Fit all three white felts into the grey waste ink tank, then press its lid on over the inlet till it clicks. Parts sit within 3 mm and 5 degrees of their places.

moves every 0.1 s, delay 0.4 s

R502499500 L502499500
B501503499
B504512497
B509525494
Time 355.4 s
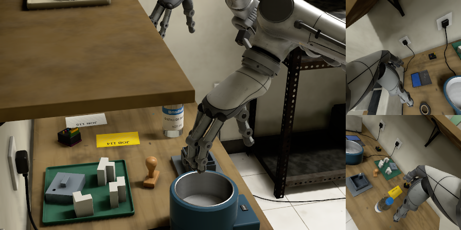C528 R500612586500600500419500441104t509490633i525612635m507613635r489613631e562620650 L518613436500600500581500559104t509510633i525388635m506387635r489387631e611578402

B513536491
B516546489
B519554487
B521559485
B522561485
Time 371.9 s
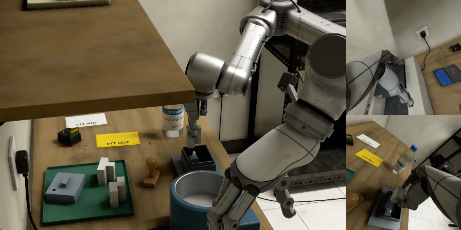C528 R510661539500600501492499600020t514525634i516574636m507547576r490544568e568594581 L525613388500600500587500550104t509510633i525388635m506387635r489387631e614578344

R501500500t499502500
R501504500501498501500t499503500i501496499
R502509499501496501500t499504499
R502514499t499504499
R501517500t499504499
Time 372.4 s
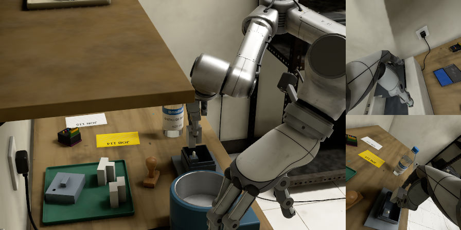C528 R511661540499600502489498599020t514524634i516574636m507547576r490544568e568594581 L525613388500600500587500550104t509510633i525388635m506387635r489387631e614578344

R499517501500500501500t499503500
R498516501t499503500
R500515501500500501500t499503500
R501514501500500502500t500504499
R501510500t500504499
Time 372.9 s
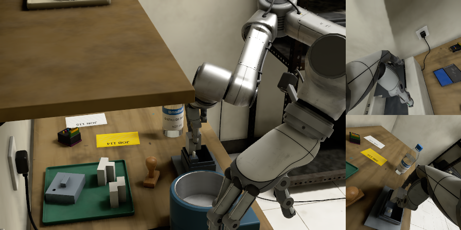C528 R510668540499600503485497599019t514525634i517573635m507547576r490544568e567597581 L525613388500600500587500550104t509510633i525388635m506387635r489387631e614578344

R501505500t500503500i500498500
Rt500501500i500499500
Rt500499500i500500499
Rt500498500i500500499
Ri500501500
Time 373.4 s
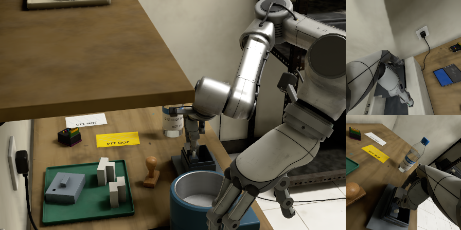C528 R510675540497600503485496599019t514525634i517573635m507547576r490544568e567601581 L525613388500600500587500550104t509510633i525388635m506387635r489387631e614578344

Rt500498500
Rt499497500i500503500
Rt499496500i500504500
hold
Rt500499500i500503500m500500502r500500502
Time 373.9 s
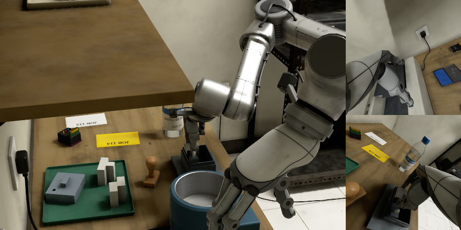C528 R510675540496600503485496599021t514523634i517575635m507547576r490544568e567601581 L525613388500600500587500550104t509510633i525388635m506387635r489387631e614578344

Rt500501500m500500503r500500503
Rm500500503
Ri499501500m500500502
hold
Rm500500501r500500501
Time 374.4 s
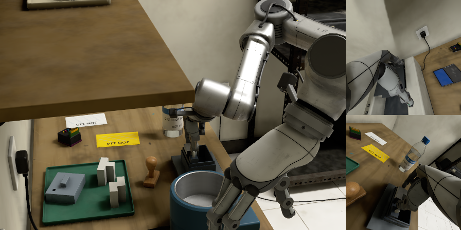C528 R510675540496600503485496599027t513519634i517579635m507547577r490544569e567601581 L525613388500600500587500550104t509510633i525388635m506387635r489387631e614578344

R501497500
R502485500
R499471500t500499500i500502500
R486467504500502500500t499495500i500505500
R471471510499504500500t499492500i500508500
R458483514499505499500t498490500i500510500
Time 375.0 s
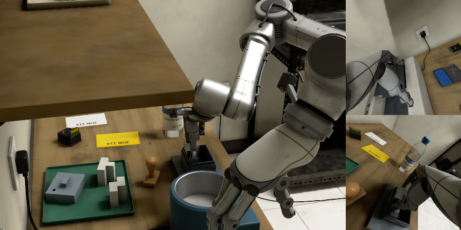C528 R510673540496600503485496599027t514520634i516581635m507547580r490544571e567600581 L525613388500600500587500550104t509510633i525388635m506387635r489387631e614578344

R452493515500506499500t498491500i500510500
R450500511500506500500i500506500e473526478
R450501504500505501500e469521471
R451500493500505501500e466517464
R453500482500505501500e463513456
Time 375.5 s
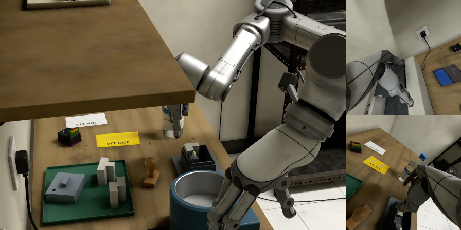C528 R493662545499600502492498600042t512511634i516592635m507547580r490544571e562602577 L525613388500600500587500550104t509510633i525388635m506387635r489387631e614578344

R457502471500505501500e463509449
R461502464501505501500e465509443
R465505461501505502500
R470511463500504502500
R479519472500504501500
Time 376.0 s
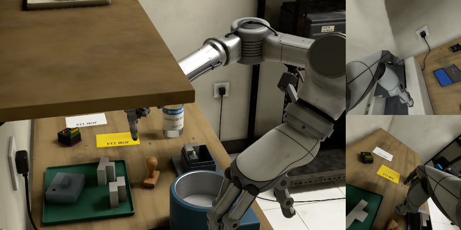C528 R467663540501600500502500600047t511507634i516594635m507547580r490544571e545609558 L525613388500600500587500550104t509510633i525388635m506387635r489387631e614578344

R488522483501503501500
R496515493
R500505498
hold
R502499499500500501500
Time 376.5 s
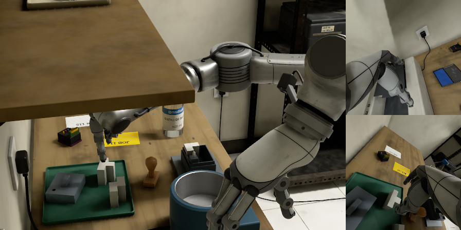C528 R453671524501600500511500599047t511507634i516594635m507547580r490544571e534617532 L525613387500600500587500550104t509510633i525388635m506387635r489387631e614578344

R502500500
R502505500
R502509500t500499500i500498500
R502512499t500502500
R502511499t500501500i501497500m500500499r500500499
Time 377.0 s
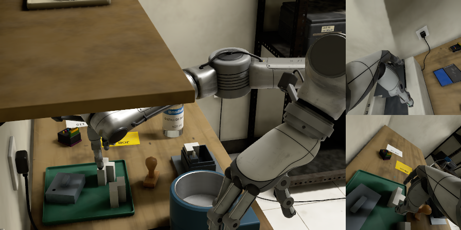C528 R452673524500600500511500599047t511507634i516594635m507547580r490544571e534618531 L525613388500600500587500550104t509510633i525388635m506387635r489387631e614578344

Rt500499500i500499500m500500501r499500500
Rt500501500m500500501
Ri500497500m500500499r500500499
R502499500m500500497r500500498
Rt500499500m500500499r501500500
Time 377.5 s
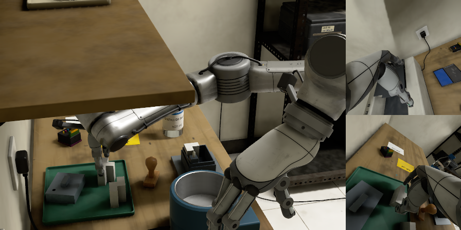C528 R452678524500600500511500599045t512508634i516592635m507547580r489544571e534621530 L525613388500600500587500550104t509510633i525388635m506387635r489387631e614578344

Rt500502500i500495500m500500501r500500501
Ri500495500
Ri500495500
Ri500495500
Rt500501500i500495500
Rt500498500i500499500
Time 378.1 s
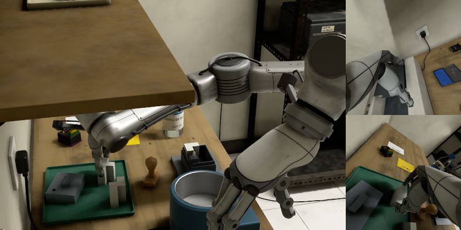C528 R452678524500600500511500599040t512510634i516586635m507547580r489544571e534621530 L525613388500600500587500550104t509510633i525388635m506387635r489387631e614578344

Rt500501500i500499500m500500499r500500499
Rm500500497r500500498
Ri500498500r500500497
Ri500497500m500500497
Rt500502500
Rr500500499
Rt500503500
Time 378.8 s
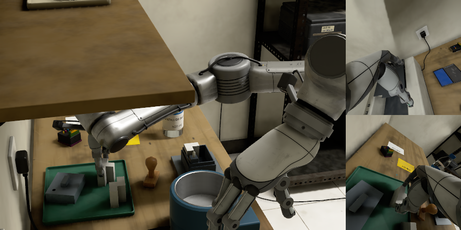C528 R452678524500600500511500599039t512509634i516583635m507547578r489544570e534621530 L525613388500600500587500550104t509510633i525388635m506387635r489387631e614578344

hold
hold
R503498499i500497500
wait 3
R502486500t500504499
R502474500500499500500
R503471500500493500500
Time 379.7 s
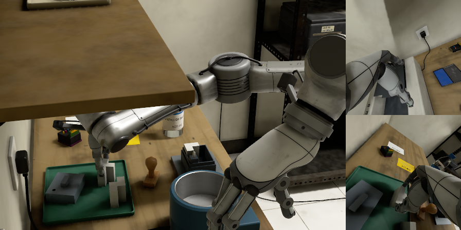C528 R453678524500600500511500599038t512510634i516581636m507547576r489544568e534621531 L525613388500600500587500550104t509510633i525388635m506387635r489387631e614578344

R503477500500487500500t500503500i501496499
R504481500500483500500e506487519
R505482500500482500500e508486521
R507482501499481500500
R509484501499481500500
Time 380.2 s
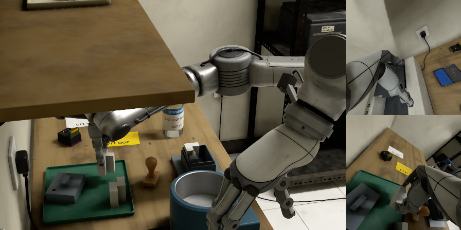C528 R453668524500600500501500600036t512511633i516581636m507547576r489544568e535616536 L525613388500600500587500550104t509510633i525388635m506387635r489387631e614578344

R511485502500481500500
R512485502500481500500
R513486502499481500500
R513487502499481500500
R514488502500481500500
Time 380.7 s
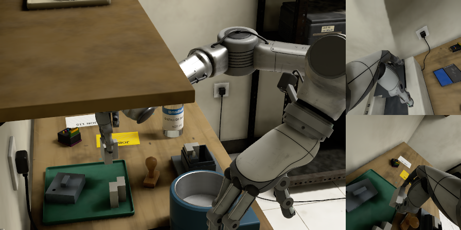C528 R456660524500600500467499594036t512511634i517579635m507547576r489544568e541609550 L525613388500600500587500550104t509510633i525388635m506387635r489387631e614578344

R515488502500481500500
R516489503499481499500
R516490503499481499500
R516491503500481500500
R516491503499481500500
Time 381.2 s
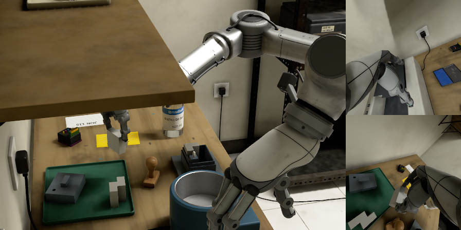C528 R463654526499600501436499577036t512511634i517579635m507547576r489544568e550602564 L525613388500600500587500550104t509510633i525388635m506387635r489387631e614578344

R516491503499480500500
R516491503499480500500
R517493503500481500500
R517493503500481500500
R517494503499481500500
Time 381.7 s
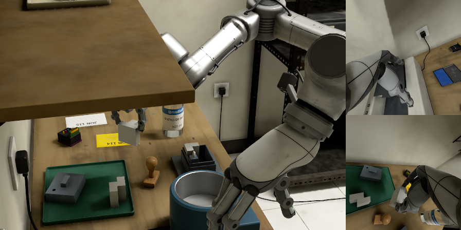C528 R470650527500600500413500549035t512511634i517579635m507547576r489544568e561593575 L525613388500600500587500550104t509510633i525388635m506387635r489387631e614578344

R518494503499481499500
R518494503499481500500
R517495503499481500500
R517496504500481500500
R517497504500481500500
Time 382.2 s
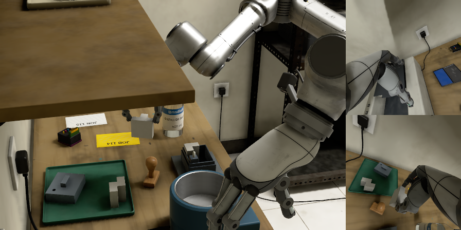C528 R479647529500600500401500515035t512511634i517579635m507547576r489544568e574584582 L525613388500600500587500550104t509510633i525388635m506387635r489387631e614578344

R518498504499481499500
R518498503499481499500
R518499503500481500500e513494504
R518500503500481500500
R517500503499481500500
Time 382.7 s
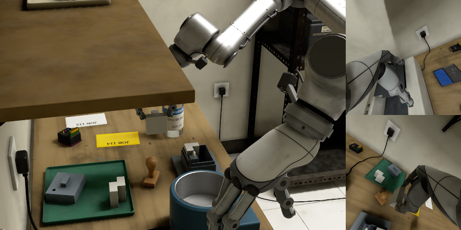C528 R488646530500600500402500480035t512511634i517579635m507547576r489544568e585574585 L525613388500600500587500550104t509510633i525388635m506387635r489387631e614578344

R517501504500481499500
R518501503500481499500
R518502502500481499500
R517503503500481499500
R517504503500481499500
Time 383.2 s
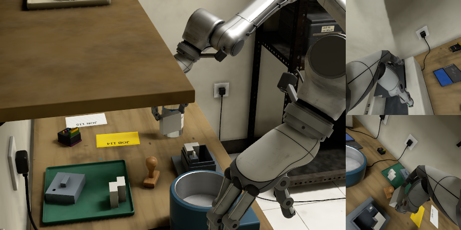C528 R496647532499600500415499447035t512511634i517579635m507547576r489544568e592570587 L525613388500600500587500550104t509510633i525388635m506387635r489387631e614578344

R517504503500480499500
R517504502500480499500
R517504502500481499500
R517505502500481499500
R517506503500480499500
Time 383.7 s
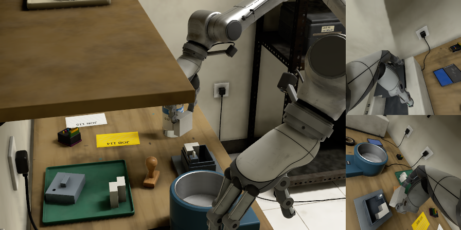C528 R505649534499600500439500421035t512511634i517579635m507547576r489544568e596571588 L525613388500600500587500550104t509510633i525388635m506387635r489387631e614578344

R516506503500480499500
R516507503500481499500
R515508502500481499500
R514510502501480499500
R513511502501480499500
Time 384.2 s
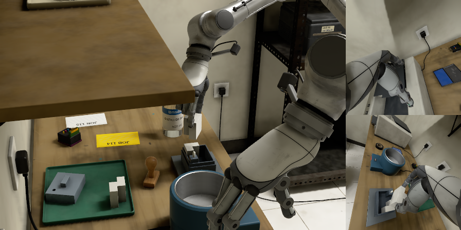C528 R513652536499600500470499404035t512511634i517579635m507547576r489544568e595573589 L525613388500600500587500550104t509510633i525388635m506387635r489387631e614578344

R511512501500481499500
R508512500500482499500
R504508500501489499500
hold
R502499500
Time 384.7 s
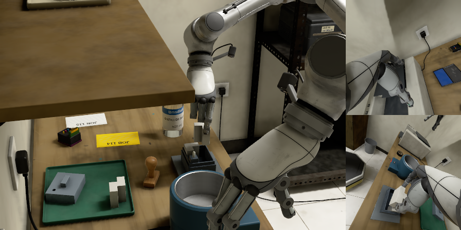C528 R519658537499600499506500400035t512511634i517579635m507547576r489544568e591575588 L525613388500600500587500550104t509510633i525388635m506387635r489387631e614578344

R502498500500500500500
hold
hold
R501501500499500502500
R500502501498500503500
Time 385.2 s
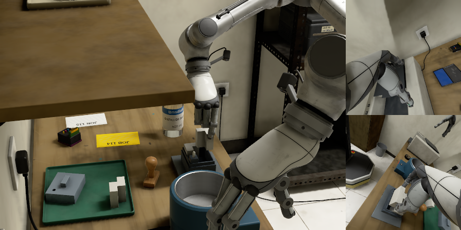C528 R520660537500600500516500401035t512511634i517579635m507547576r489544568e588576587 L525613388500600500587500550104t509510633i525388635m506387635r489387631e614578344

R501503501
R501503500499499501500
R501505499
R501506500500500501500
R501506500500501503500
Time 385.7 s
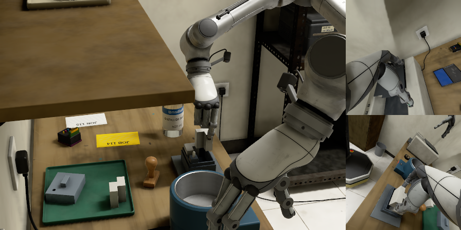C528 R520662537498600498516499401035t512511634i517579635m507547576r489544568e589576588 L525613388500600500587500550104t509510633i525388635m506387635r489387631e614578344

R500505499500500504500
R500506499500500503500
R501508500
R501512501500500500500
R501514501500500498500
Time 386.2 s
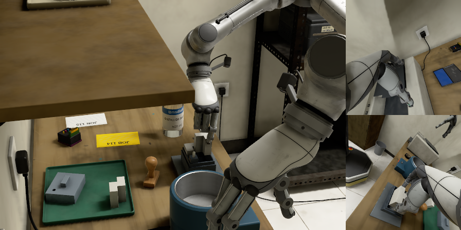C528 R519665537494600498516498401035t512511634i517579635m507547576r489544568e588576587 L525613388500600500587500550104t509510633i525388635m506387635r489387631e614578344

R501515501500500496500
R501514501501500496500
R501510501
R502505500
R502501500500500500500t500501500i500499500
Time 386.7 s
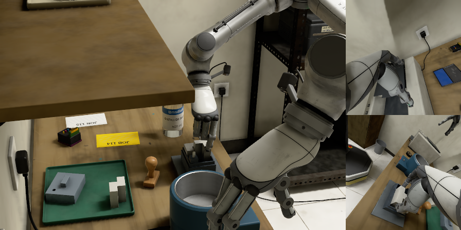C528 R519672538497600497516498401035t512511634i517579635m507547576r489544568e585578586 L525613388500600500587500550104t509510633i525388635m506387635r489387631e614578344

Rt500499500i500501500
hold
Rt500499500i500501500
Rt500498500i500501500
Rt499497500i500503500
